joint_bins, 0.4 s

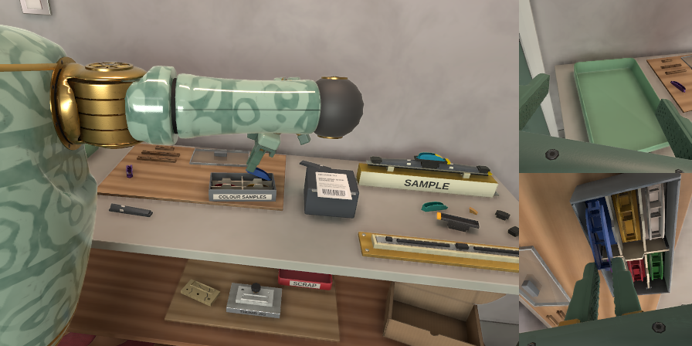R joints 97 90 -99 101 -94 77 74, 430 -459 76, 15 35 -93, -99 6 -14, 15. L joints 13 48 54 143 -119 108 -35, 386 337 334, 77 -48 -41, -55 -83 -6, 110. Torso joints 248. Base. Camera -412 -395 522, 87 -9 -49, -8 -100 4

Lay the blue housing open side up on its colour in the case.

122 126 124 125 132 117 128 25 128 128 128 128 128 128 128 255 128 128 128 128
